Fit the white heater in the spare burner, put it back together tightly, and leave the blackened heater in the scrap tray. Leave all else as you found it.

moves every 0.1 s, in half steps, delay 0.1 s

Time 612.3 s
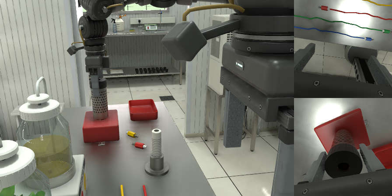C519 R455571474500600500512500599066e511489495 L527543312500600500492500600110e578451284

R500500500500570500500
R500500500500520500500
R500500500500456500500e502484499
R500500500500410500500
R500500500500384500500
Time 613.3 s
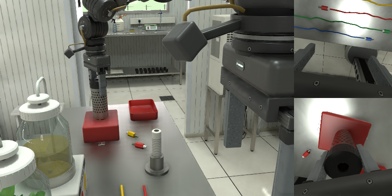C519 R455572474500600500435500576055e512484495 L527543312500600500492500600110e578451284

R500500500500380500500e499502498
R500500500500380500500e499502498
R500500500499382498500
R500500500499380498500e500502500
R500500500500380500500
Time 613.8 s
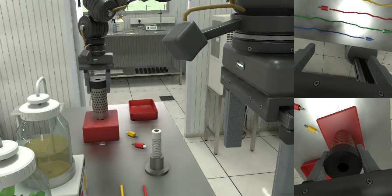C519 R455571474500600500401500483055e512484495 L527543312500600500492500600110e578451284

R498500501500380500500e499504498
R498500501500380500500e499504498
R498500501500380500500e499504498
R498500501500382500500e499502498
R498500501500380500500
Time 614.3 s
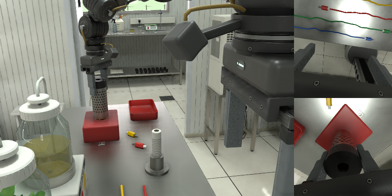C519 R455571474500600500465500406055e512484495 L527543312500600500492500600110e578451284

R498500501500380500500e499502498
R498500501500382500500
R497500499500382500500e499504498
R497500499500378500500e499500494
R499500498500380500500e499504498
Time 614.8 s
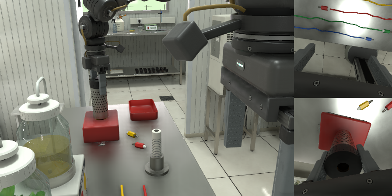C519 R455571474500600500563500423055e512483495 L527543312500600500492500600110e578451284

R499500498500380500500e499502498
R499500498499380498500e500504500
R499500498500382500500
R499500498500382500500
R499500498500388500500
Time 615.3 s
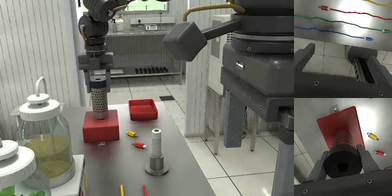C519 R455571474500600500599500516055e512483495 L527543312500600500492500600110e578451284

R499500498500428500500
R500500500500468500500
hold
hold
hold
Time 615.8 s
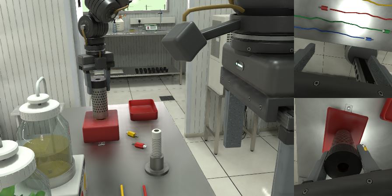C519 R455571474500600500583500556055e513480494 L527543312500600500492500600110e578451284

R499500498500504500511
R499500498500512500500
R500500500500544500500
R501500502500580500500
R501500502500600500500
R500500500500604500500
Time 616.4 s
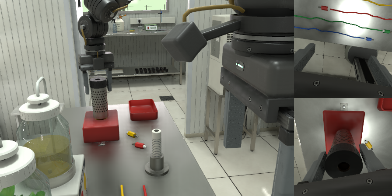C519 R455571474500600500595500530066e512481495 L527543312500600500492500600110e578451284

R500500500502602499500
R500500500502602499500
R502500499500604500500
R502500499500604500500
R501500502500604500500e499508503
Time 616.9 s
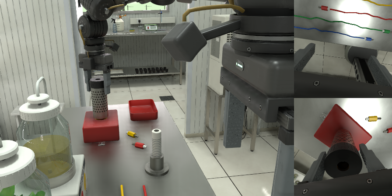C519 R455571474500600500583500444066e511487495 L527543312500600500492500600110e578451284

R501500502500602500500e501494502
R501500502500604500500
R502500499500604500500e500500500
R499500498500604500500e500498496
R500500500500596500480
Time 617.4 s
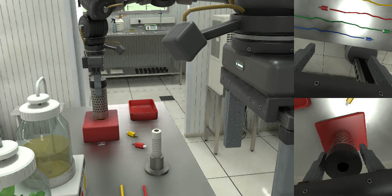C519 R455571474500600500507500400066e511488496 L527543312500600500492500600110e578451284

R500500500500562500500
R501500502500518500500
R500500500500462500500
R500500500500420500500
R500500500500398500500
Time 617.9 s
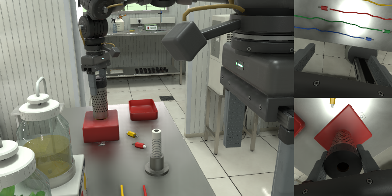C519 R455571474500600500472500404056e511488495 L527543312500600500492500600110e578451284

R500500500500396500500
R500500500500398500500
R500500500500396500500e502488499
R500500500500398500500
R500500500500396500500e500500500
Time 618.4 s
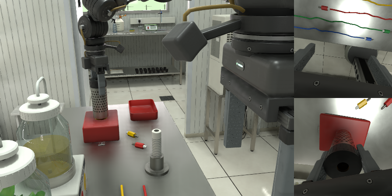C519 R455571474500600500557500418056e512484495 L527543312500600500492500600110e578451284

R500500500500396500500e500506504
R500500500500396500500
R500500500500398500500e501498502
R500500500500396500500
R500500500499398498500
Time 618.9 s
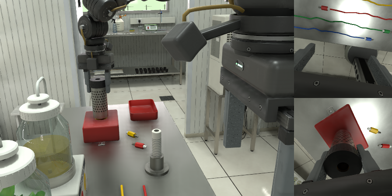C519 R455571474500600500600500495056e512483495 L527543312500600500492500600110e578451284

R500498500499402498500
R500494500498436501500
R500488500498474501500
hold
hold
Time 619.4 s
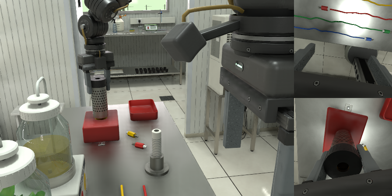C519 R455570474500600500583500556056e513479494 L527543312500600500492500600110e578451284

hold
R501482502
R501460502
R500424500
R500400500
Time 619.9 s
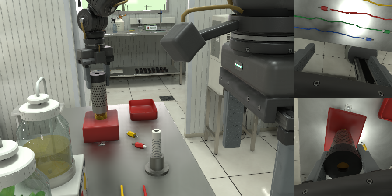C519 R455565474500600500583500555056e513477494 L527543312500600500492500600110e578451284

R502384499
R504386500
R516410500
R535442502
R565490506501498497500
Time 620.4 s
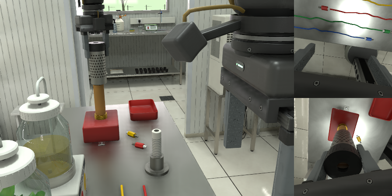C519 R457539474500600500583500555056e519461492 L527543312500600500492500600110e578451284

R586526508
R597556507500496500500
R596568505498496501500
R593578505
R586582504499496498500
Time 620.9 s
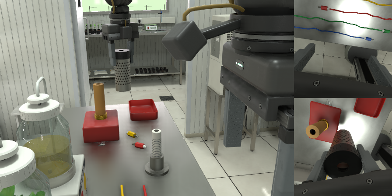C519 R479550476499600500582501557056e524458512 L527543312500600500492500600110e578451284

R581590502
R576594502499496498500e491564543
R568596504e488574536
R557600506500496500500
R536590504
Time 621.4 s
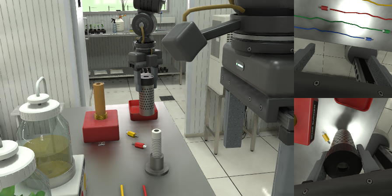C519 R498573477500600500580500560056e523472524 L527543312500600500492500600110e578451284

R518576500
R506552499
R502532499
R500512500
hold
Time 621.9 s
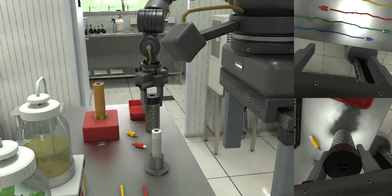C519 R501588477500600500580500560056e519484524 L527543312500600500492500600110e578451284

hold
hold
R501502502500500500521
hold
R501500502
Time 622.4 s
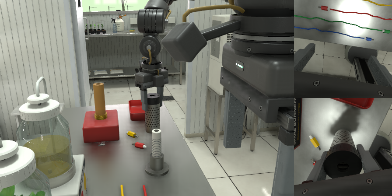C519 R501588477500600500580500561056e520484525 L527543312500600500492500600110e578451284

R501496502
R500482500
R500462500
R500432500
R496408500500502500481
R476398497500508500500
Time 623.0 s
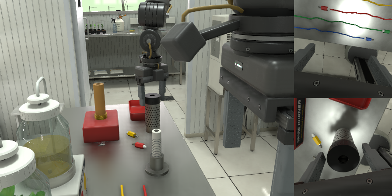C519 R501581478500600500580500560077e521479526 L527543312500600500492500600110e578451284

R451404497502516499500e514436484
R425422495501522497500e502452465
R404436495499524498500
R394454493500526500500
R388468494501528502500
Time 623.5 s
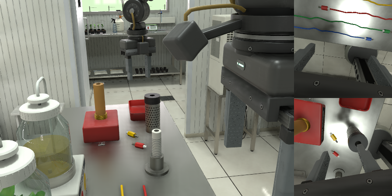C519 R487559477500600500587500549058e523466521 L527543312500600500492500600110e578451284

R387486492500528500500
R388504494500526500500
R404534495501520502500
R429562495501516502500
R461586498
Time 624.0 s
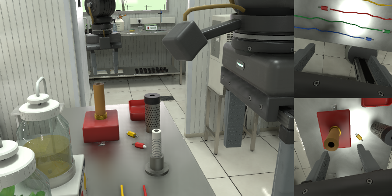C519 R460556474501600499596500528058e516471500 L527543312500600500492500600110e578451284

R486594503
R500580504
R502556504501500502474
R500526500
R501512497
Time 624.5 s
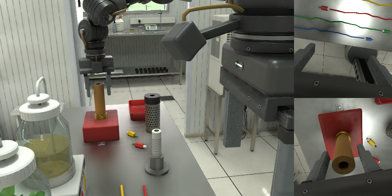C519 R455575474500600499597500524054e512486495 L527543312500600500492500600110e578451284

hold
hold
hold
hold
hold
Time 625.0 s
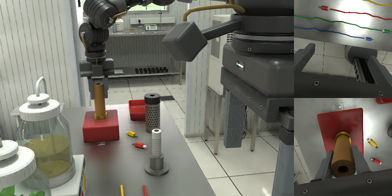C519 R455577474500600500597500524036e511486495 L527543312500600500492500600110e578451284

hold
R501486502
R501468502
R498434501
R500408500
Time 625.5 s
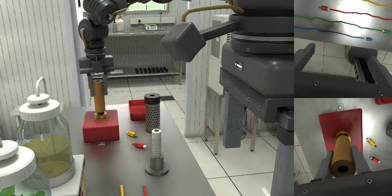C519 R455573474500600500597500524036e512484495 L527543312500600500492500600110e578451284

R502392499
R503396501
R500420516
R497454533500504500500
R496498561500508500500
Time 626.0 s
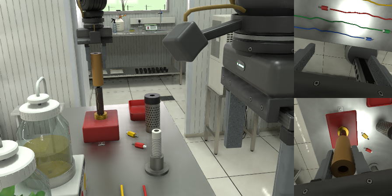C519 R455549476500600500597500524036e515470494 L527543312500600500492500600110e578451284

R496534582500512500500
R496560590500516500500
R496572586500516500500
R496576582500516500500
R498582576500516500500
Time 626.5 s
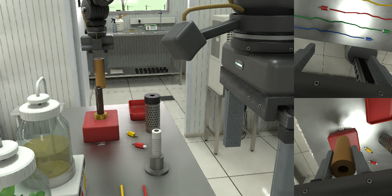C519 R454561496500600500599500513036e515475505 L527543312500600500492500600110e578451284

R497584572500516500500
R498586569500516500500
R498592564500514500500
R499594557501512502500
R499582537501508502500
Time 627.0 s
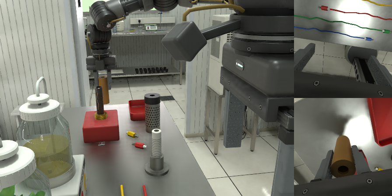C519 R453583513501600499600499499036e514492511 L527543312500600500492500600110e578451284

R498564517
R499544503
R502528499
R499512498
R500504500
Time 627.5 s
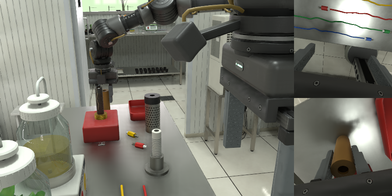C519 R453596517500600500600500497036e513504511 L527543312500600500492500600110e578451284

hold
hold
R500504500502500499518
R500502500
hold
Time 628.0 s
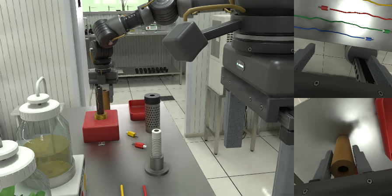C519 R453596517500600500600500497047e513504511 L527543312500600500492500600110e578451284

R500494500
R500480500
R500462500
R500434500
R502410495502496499494
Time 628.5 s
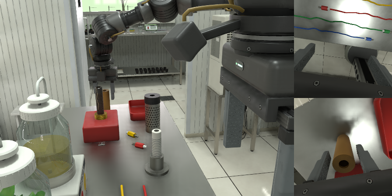C519 R453591517500600500600500497054e513501511 L527543312500600500492500600110e578451284

R503400480513482500500e502428492
R503402460528468501500e500426470
R503414437539456504500
R502424424544450506500
R502438410545446512500
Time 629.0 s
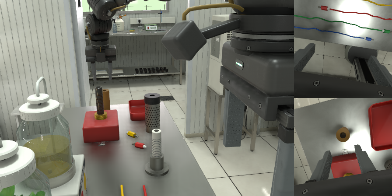C519 R453568508495598520598501521048e514483508 L527543312500600500492500600110e578451284

R501448404544446515500
R498464399543446520500
R498482399539448522500
R498510411529456521500
R498540433520468516500
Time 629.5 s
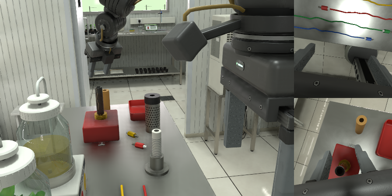C519 R453558483464582544578500563048e515469489 L527543312500600500492500600110e578451284

R498570462512484510500
R500584487505494504500e482572487
R500572500
R499550503498500501472
R501524502
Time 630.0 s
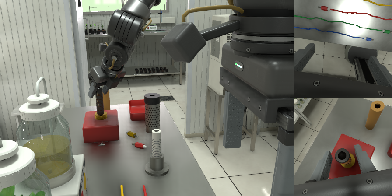C519 R453575476454576546571500571048e512482481 L527543312500600500492500600110e578451284

R502508499
R502500499
hold
hold
hold
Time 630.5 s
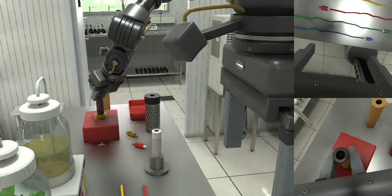C519 R453577476454576546571500571025e512484481 L527543312500600500492500600110e578451284

hold
R500486500
R501468502
R502448504499500498500
R508440511498502496500
R528448535487510489500
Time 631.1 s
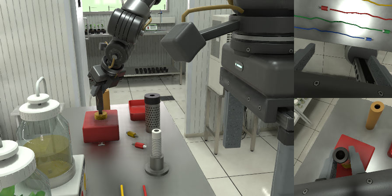C519 R453571476454577545571500571025e512480482 L527543312500600500492500600110e578451284

R551468561475520479500
R567492582461530469500
R572512588451536463500
R575524589442538463500
R575532585438538465500
